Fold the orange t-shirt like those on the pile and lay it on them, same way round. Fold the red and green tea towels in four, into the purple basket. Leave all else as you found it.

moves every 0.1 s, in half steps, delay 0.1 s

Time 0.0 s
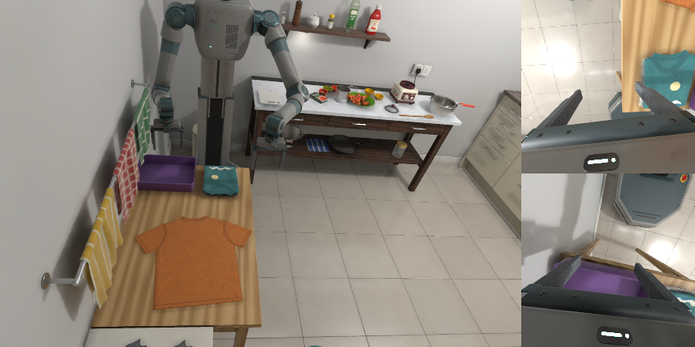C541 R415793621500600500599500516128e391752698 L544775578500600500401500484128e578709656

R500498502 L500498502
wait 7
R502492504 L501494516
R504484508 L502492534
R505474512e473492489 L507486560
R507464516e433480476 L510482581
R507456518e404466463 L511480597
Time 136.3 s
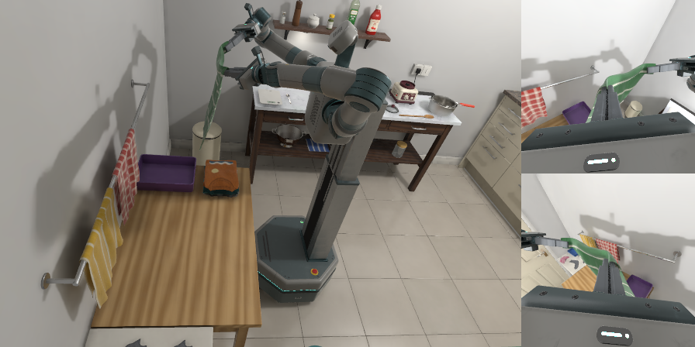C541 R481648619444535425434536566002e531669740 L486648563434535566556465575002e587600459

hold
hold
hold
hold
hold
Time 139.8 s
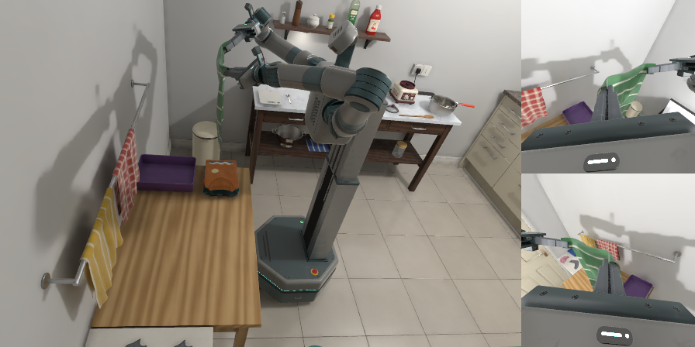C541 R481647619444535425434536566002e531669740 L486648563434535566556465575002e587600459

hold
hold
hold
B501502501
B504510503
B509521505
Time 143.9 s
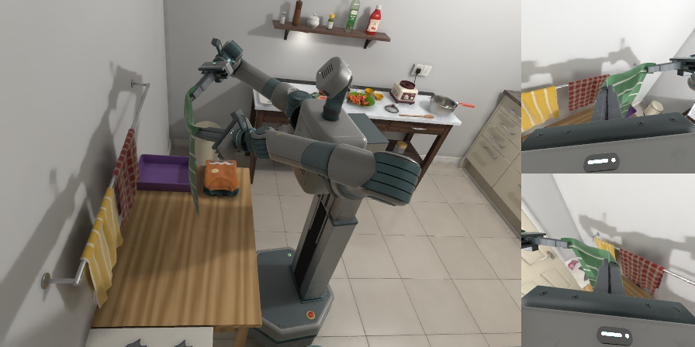C541 R459660528454535418426536557002e493679655 L471660473426535557546465581002e583611381

hold
hold
hold
hold
hold
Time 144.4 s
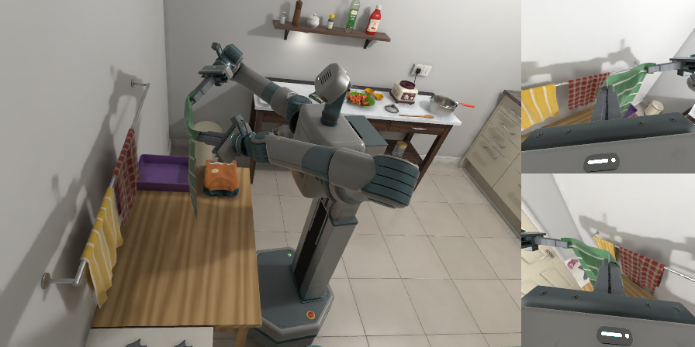C541 R459662528454535418426536557002e493684654 L471662473426535557546465581002e584614383

hold
L504498500
hold
hold
R504498500
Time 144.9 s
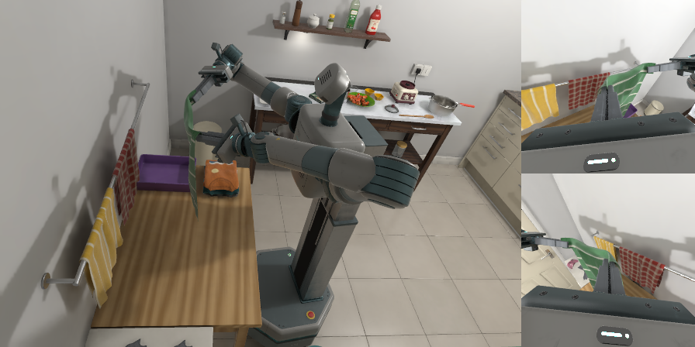C541 R459662528454535418426536557002e493684654 L471663473426535557546465581002e584615383

hold
hold
hold
hold
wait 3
Le492510492
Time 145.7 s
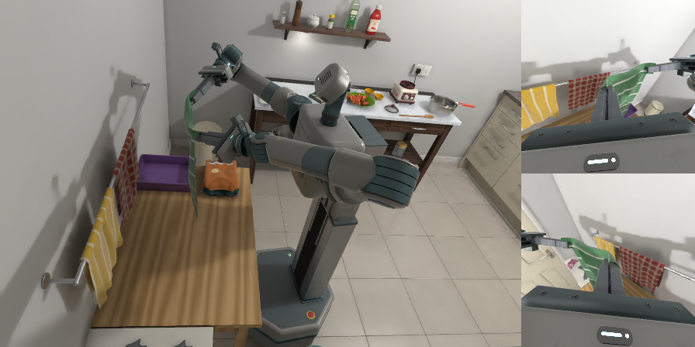C541 R459662528454535418426536557002e493684654 L471663473426535557546465581002e584615383

Le489516486
Le487522483
Le487526481
Le485528479
Le483534475
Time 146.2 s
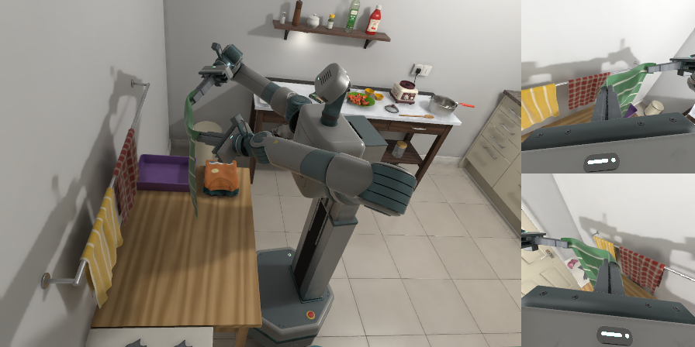C541 R459662528454535418426536557002e493684654 L471663473426536557546465582002e583618380

Le481538473
Le477544471
Le475550469
Le473554469
Le471556469
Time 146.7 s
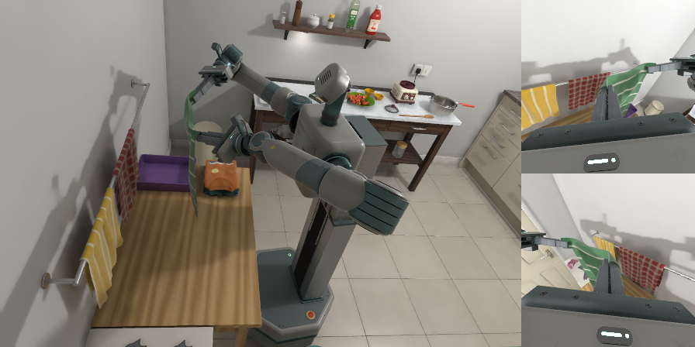C541 R459662528454535418426536557002e493684654 L471663473426536557546465582002e579626375

Le469556471
Le469556473
Le469558475
Le469558477
Le467556481
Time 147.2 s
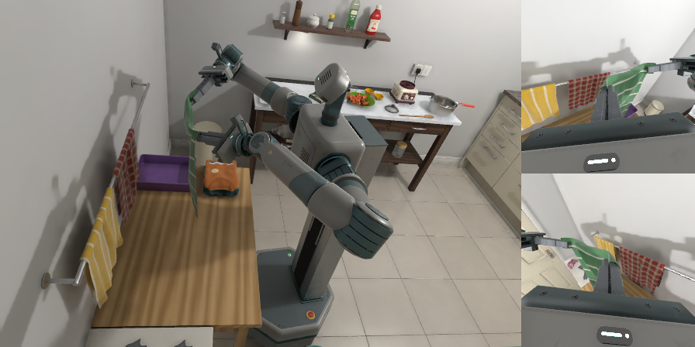C541 R459662528454535418426536557002e493684654 L471663473426536557546465582002e574637368

Le467554483
Le467552485
Le467552487
Le467554489
Le466554492
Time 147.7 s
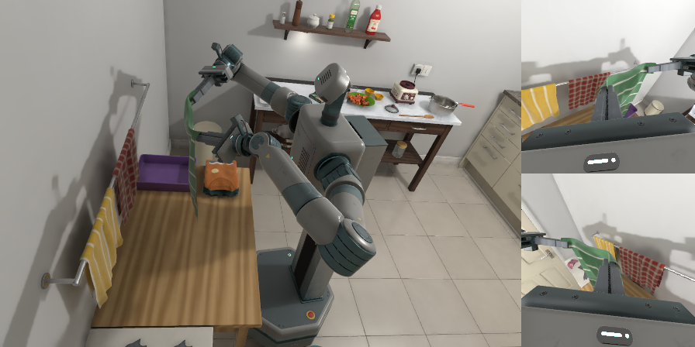C541 R459662528454535418426536557002e493684654 L471663473426536557546465582002e567649365

Le466552494
Le466552496
Le464554498
Le464552500
Le462552502
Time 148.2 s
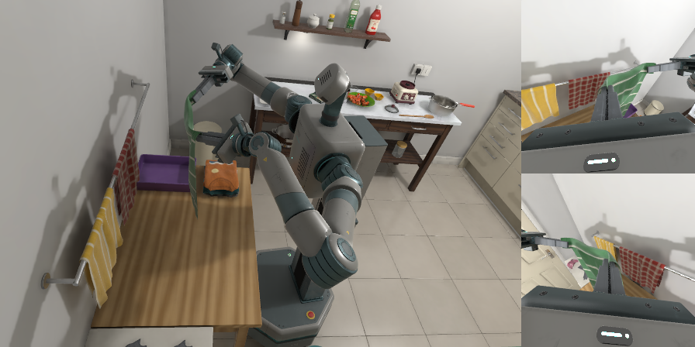C541 R459662528454535418426536557002e493684654 L471663473426536557546465582002e561660363

Le462556502
Le462556504
L502498502e458556508
Le456556510
Le454560512
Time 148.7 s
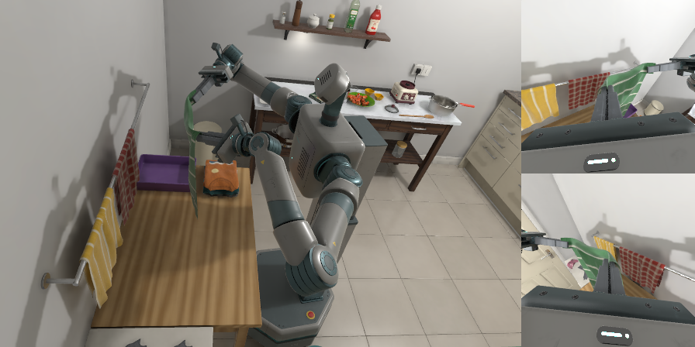C541 R459662528454535418426536557002e493684654 L471663473426536557546465581002e553671363

Le455558516
Le455562516
Le451562522
Le451564524
R506500500500500498500e498504500 L506500500e461550522
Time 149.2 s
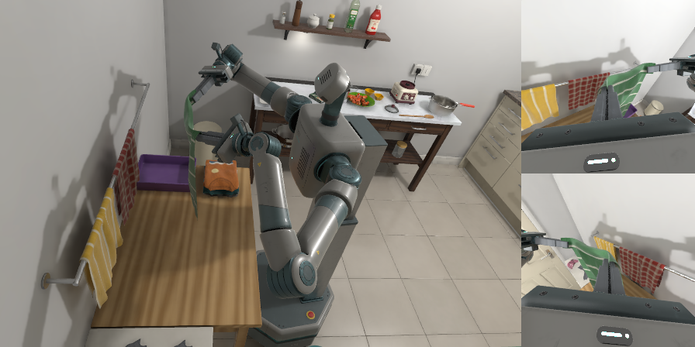C541 R459662528454535418426536557002e493684655 L471662473426535557546465581002e544683367

R510500500500500496500 L508500500502500496500e477530513
R516502499502500494500 L514502497502500494500e488514509
R520504497502500492500 L518504497502500490500
R524508497503502488500 L522506495501502488500
R528510495503502486500 L524510495501502486500
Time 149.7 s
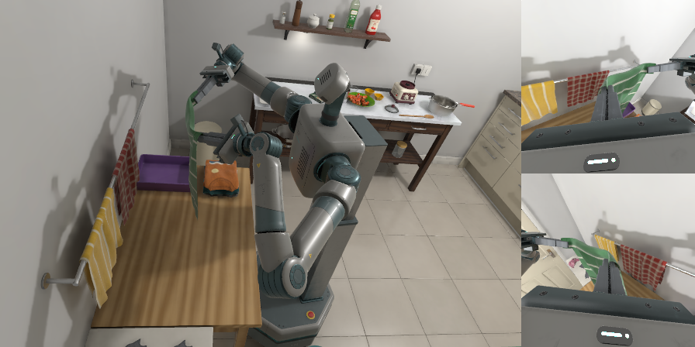C541 R461663528455537419428538557002e493683654 L473663473428538558545462581002e539689369

R530514495503502482500 L526514495503502482500
R534516494503502480500 L528516495503502480500
R538520494505502478500 L532520493505502478500
R542524494505502476500 L536524492505502476500
R544528494505502474500 L538528490505502474500
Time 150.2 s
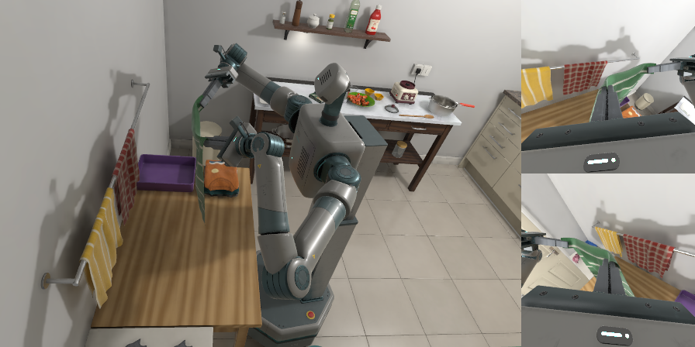C541 R467667527460546421435546560002e491680652 L478667472434546560540455579002e541687368

R542532494505502472500 L538530490505504472500
R540532494505502472500 L536532492505504472500
R540534494507502472500 L534534492505502472500
R538536494507502472500 L532536493505502472500
R538536494505502472500 L532536491505502472500
